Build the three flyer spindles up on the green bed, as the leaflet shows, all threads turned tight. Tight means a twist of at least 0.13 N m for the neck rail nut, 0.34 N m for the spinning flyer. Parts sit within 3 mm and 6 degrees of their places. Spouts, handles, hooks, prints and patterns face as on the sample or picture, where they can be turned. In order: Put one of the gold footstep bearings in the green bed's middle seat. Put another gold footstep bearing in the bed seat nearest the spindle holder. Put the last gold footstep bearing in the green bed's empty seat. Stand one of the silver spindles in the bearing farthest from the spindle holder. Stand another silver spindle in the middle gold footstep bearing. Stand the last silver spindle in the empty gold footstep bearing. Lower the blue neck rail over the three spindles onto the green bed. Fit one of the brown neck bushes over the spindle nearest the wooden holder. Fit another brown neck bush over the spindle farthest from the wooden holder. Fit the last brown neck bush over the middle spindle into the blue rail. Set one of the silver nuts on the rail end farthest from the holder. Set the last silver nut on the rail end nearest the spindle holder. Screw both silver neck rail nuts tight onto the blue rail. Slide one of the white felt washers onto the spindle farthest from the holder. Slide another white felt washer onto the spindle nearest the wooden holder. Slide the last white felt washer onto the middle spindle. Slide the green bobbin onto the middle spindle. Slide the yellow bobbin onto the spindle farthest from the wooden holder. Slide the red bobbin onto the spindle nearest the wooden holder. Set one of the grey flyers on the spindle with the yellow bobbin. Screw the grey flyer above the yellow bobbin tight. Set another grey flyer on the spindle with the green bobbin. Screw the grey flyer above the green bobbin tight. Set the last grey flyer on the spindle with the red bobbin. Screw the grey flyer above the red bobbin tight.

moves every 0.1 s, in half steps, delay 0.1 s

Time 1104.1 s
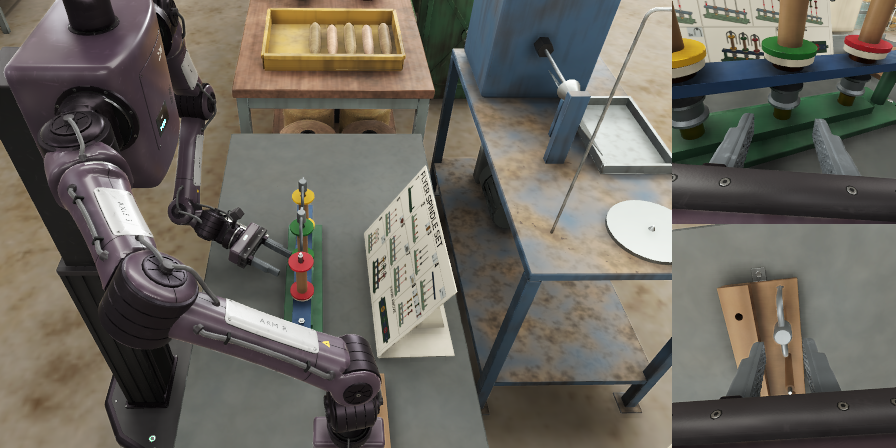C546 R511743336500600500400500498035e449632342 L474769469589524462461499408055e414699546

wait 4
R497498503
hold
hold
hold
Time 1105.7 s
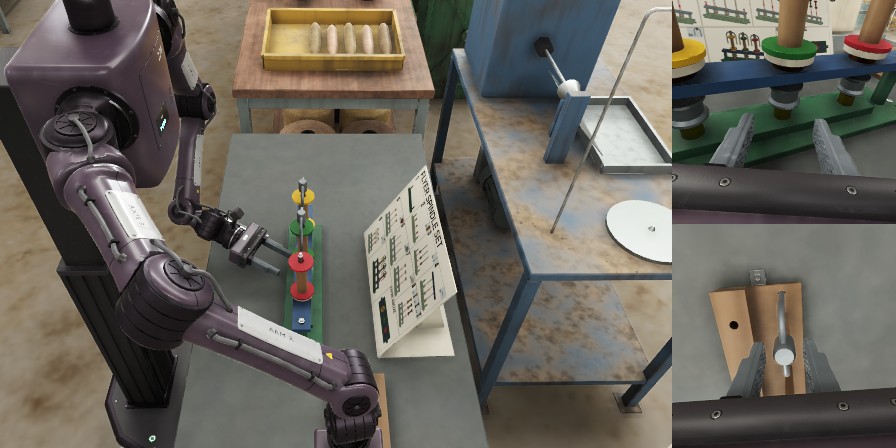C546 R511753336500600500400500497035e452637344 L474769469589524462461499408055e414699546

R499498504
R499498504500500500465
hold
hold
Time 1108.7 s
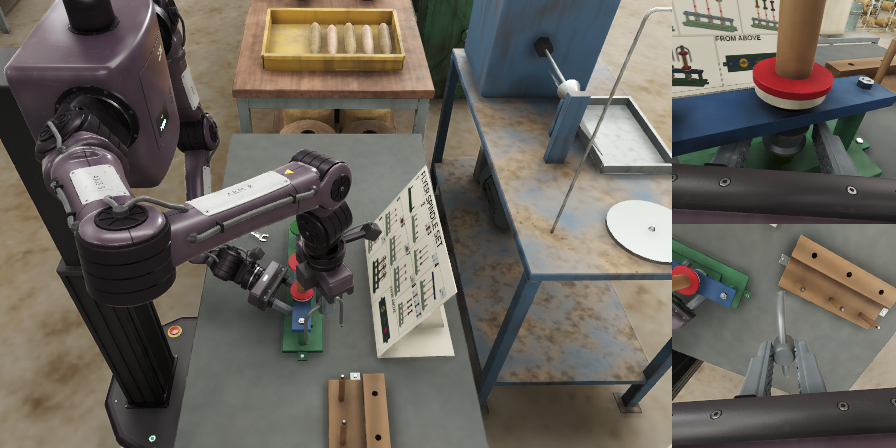C546 R499700394500600500566500424020e449611344 L490769437589524462461500408040e419703518

R479470590500422500500 L498498501500500500460
R479472588502422501500
R480476586502420501500e539472547
R480480584500420500500e538468551
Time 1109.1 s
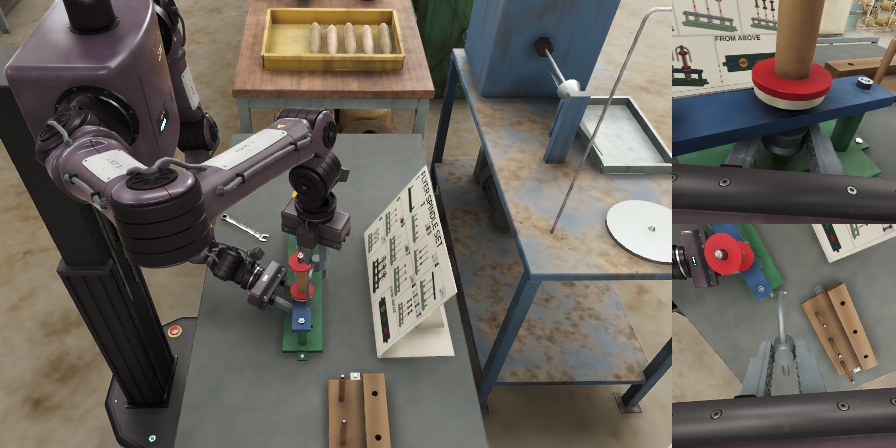C546 R495694413500600500597500476020e458605353 L490769437589525462461500408038e419703518

R481484580500422500500e536472553
R480488575500422500500e534478552
R481494574500422500500e533482554
R482502568502420501500e530486553
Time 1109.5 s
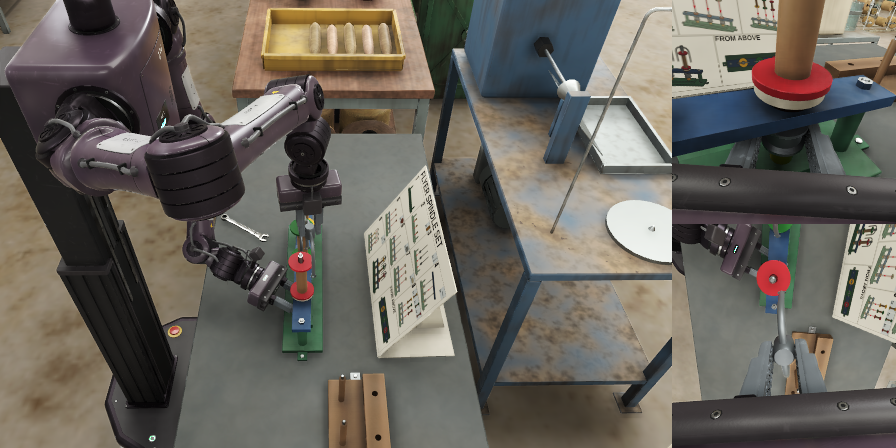C546 R492693430500600500594500535020e466600365 L490769437589525462461500408038e419703518

R484510560502422501500e526490550
R487522548500426500500e525496546
R490530537501434498500e523504539
R494530523501450498500e516508525
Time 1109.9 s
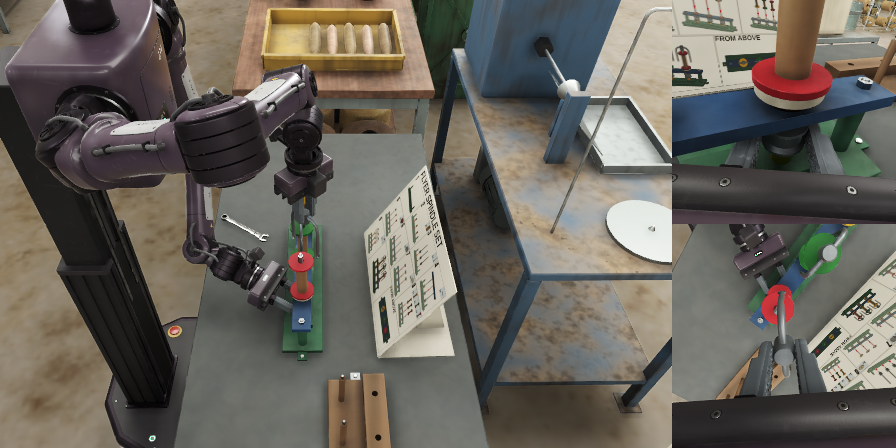C546 R490698441500600500560500580020e471599375 L490769437589525462461500408038e419703518

R496522509500468500500e511508515
R498510501500486500500e505504505
R496500501500496500500e501500502
R496498501
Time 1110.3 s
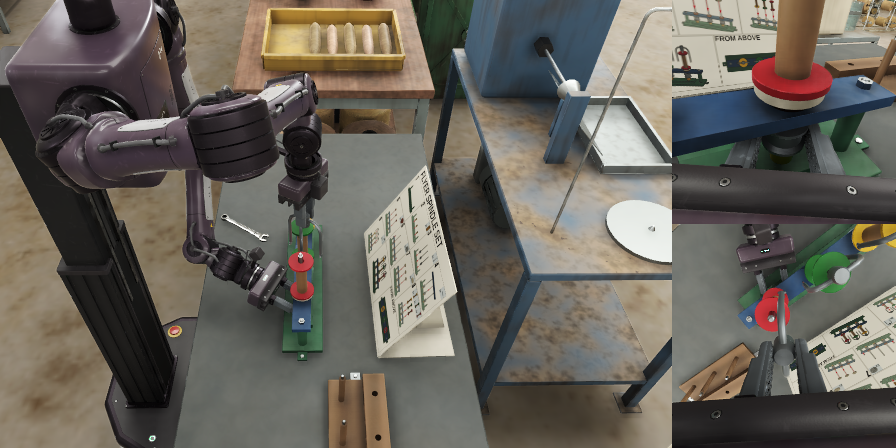C546 R489701442500600500548500588020e472600377 L490769437589525462461500408038e419703518

hold
R498500501
R496510499
R493524494
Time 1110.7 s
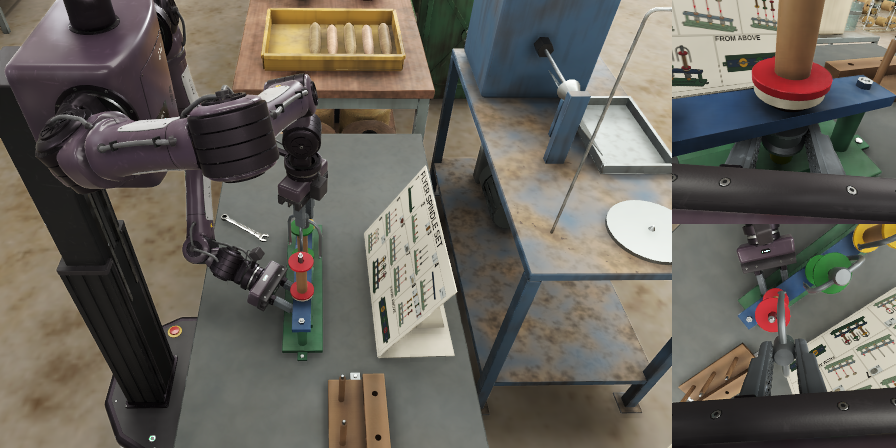C546 R489702441500600500548500588020e473600377 L490769437589525462461500408038e419703518

R488544489
R487560486
R489560487
R492548492501500498500
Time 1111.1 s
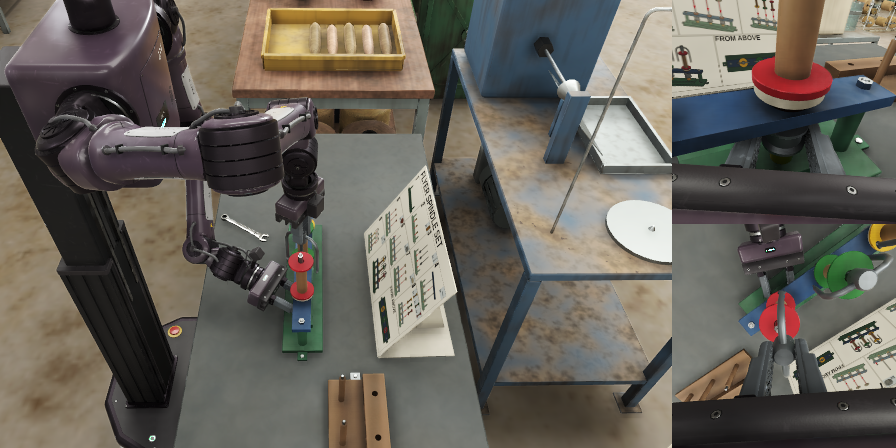C546 R487714439500600500548500588020e475607376 L490769437589525462461500408038e419703518

R493530496
R496516501
R498508501
R498504501498508499500
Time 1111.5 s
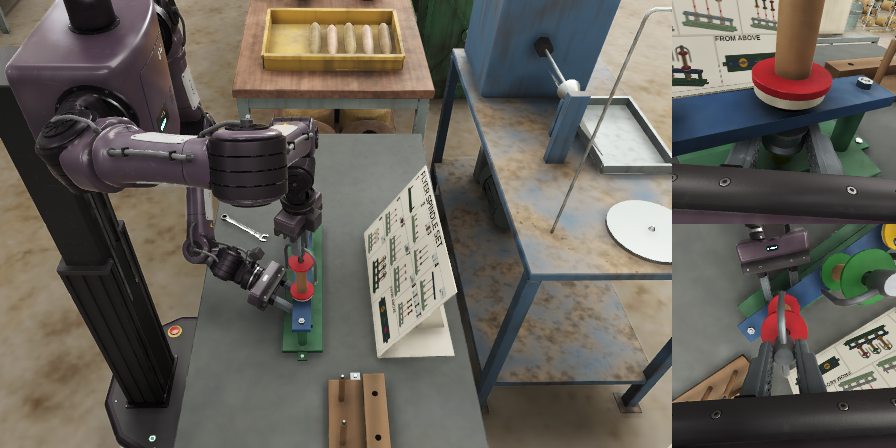C546 R487720438500600500548500588020e476610377 L490769437589525462461500408038e419703518

R498502501498544499500
R498502501500582500500
R498502499500600500500e502520494
R498502499500604500500
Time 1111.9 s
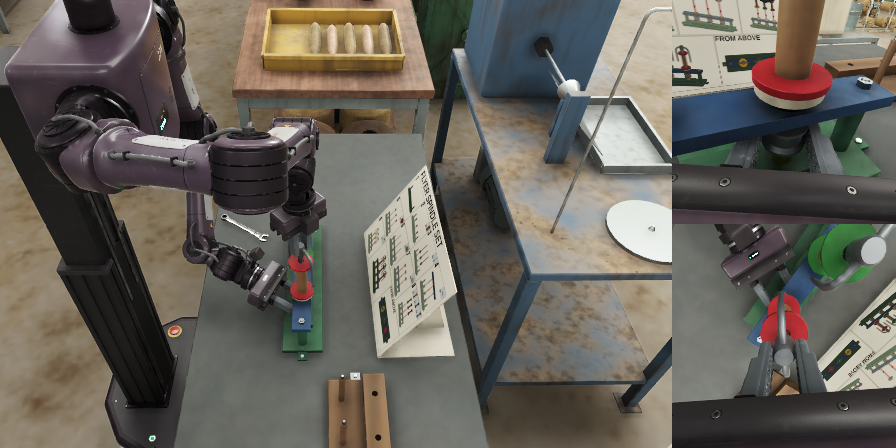C546 R487720438500600500579500561020e476612376 L490769437589525462461499408038e419703518

R498502501498604499500
R498502501498604499500
R498502501500606500500
R498502499500606500500e500520494
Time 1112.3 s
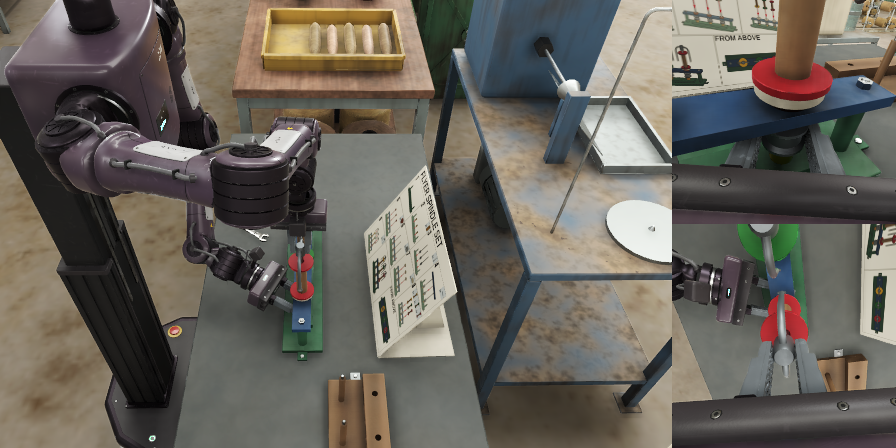C546 R487720438500600500598500478020e476618373 L490769437589525462461499408038e419703518

R498502501498604499500
R496502501498604499500
R496502501500604500500
R498502499500606500500
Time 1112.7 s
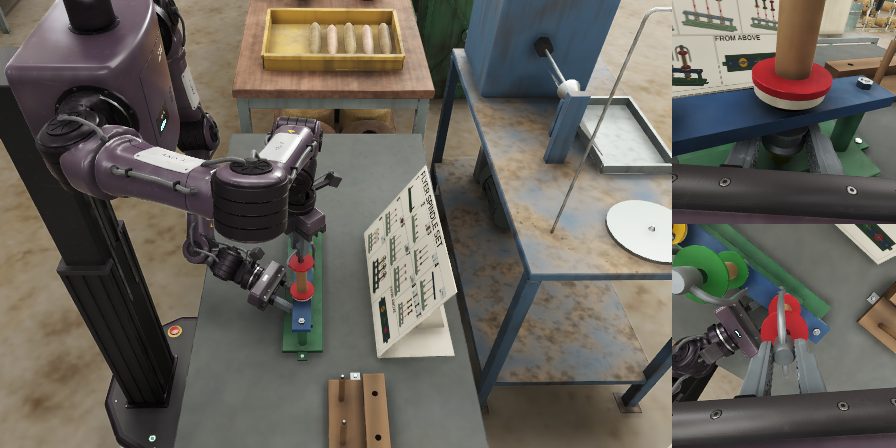C546 R487720438500600500554500416020e476622371 L490769437589525462461499408038e419704518

R498502499499606502500e499516496
R498502501499604502500e501502504
R498502501498604501500e503496505
R496502501498604499500
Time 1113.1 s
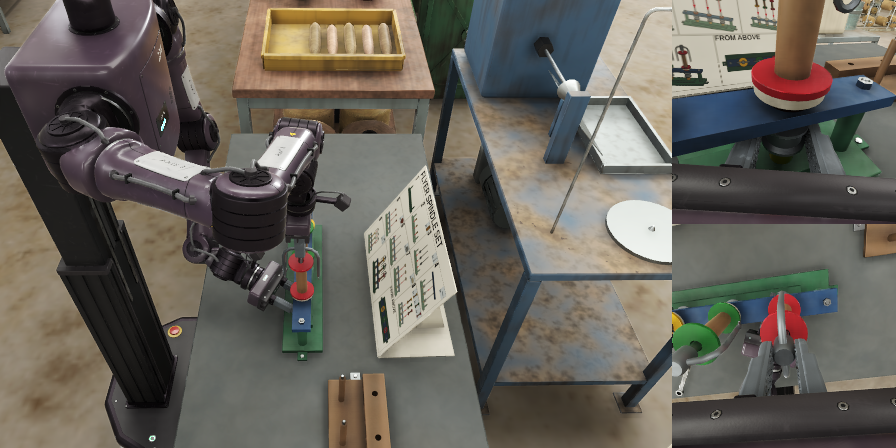C546 R487720438500600501478500402020e476623371 L490769437589525462461499408038e419704519

R496502501500604500500e500506500
R498502501499604502500e502492507
R498502501499604502500
R498502501499604502500
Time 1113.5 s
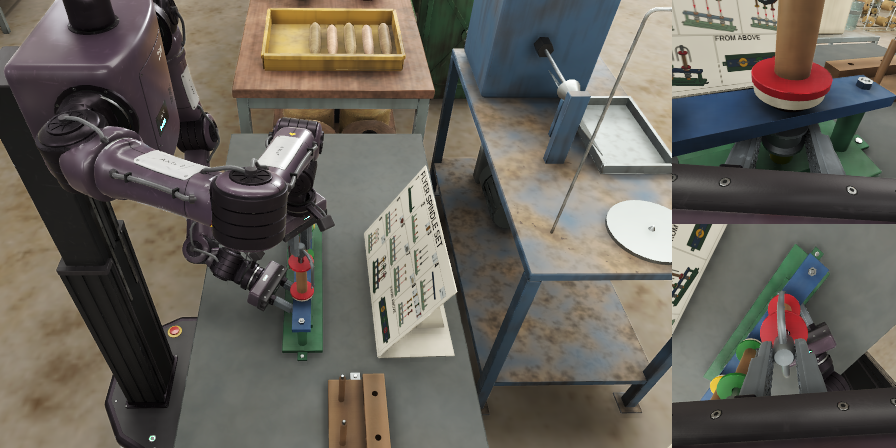C546 R487720438500600501416500446020e476624371 L490769437589525462461499408038e419703518

R496502501500606500500e500502500
R496502501500606500500e501490502
R498502501499604502500
R498502501499604502500e501510498
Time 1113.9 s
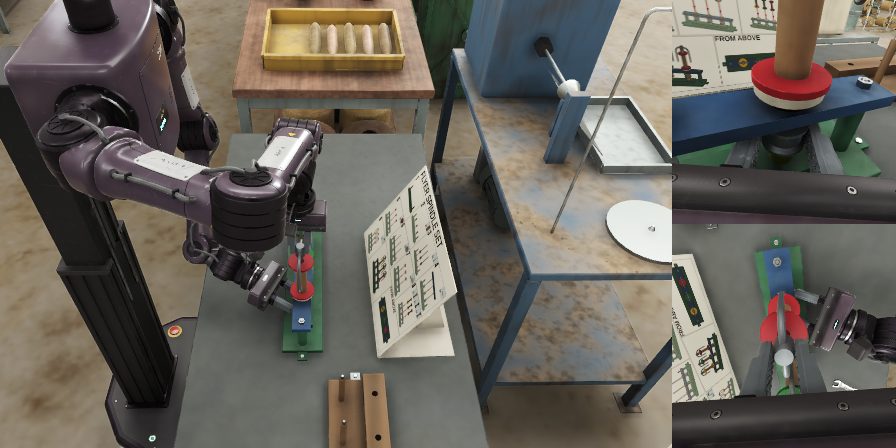C546 R487720438500600501402500521020e476624370 L490769437589525462461499408038e419703518

R498502501500604500500e501494504 Le508502500
R498502501500604500500
R498502501500604500500e500512500
R498502501500596500500
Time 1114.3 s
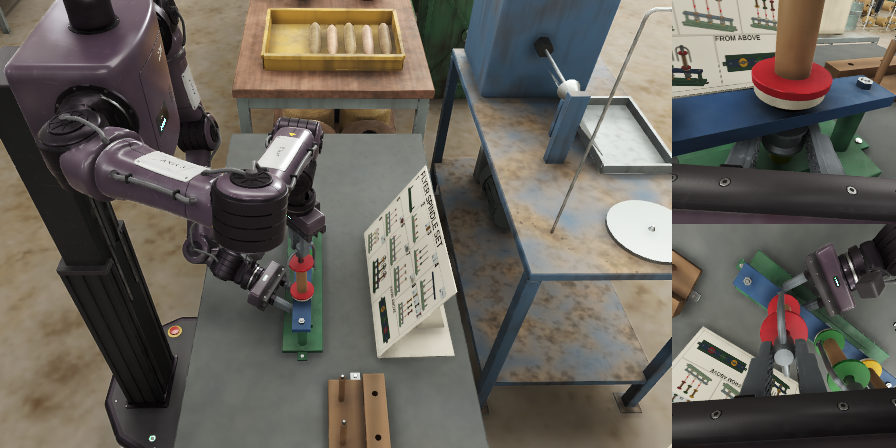C546 R487720438500600500438500579020e476624371 L490769437589525462461499408038e419703518

R498502501500562500500
hold
hold
hold
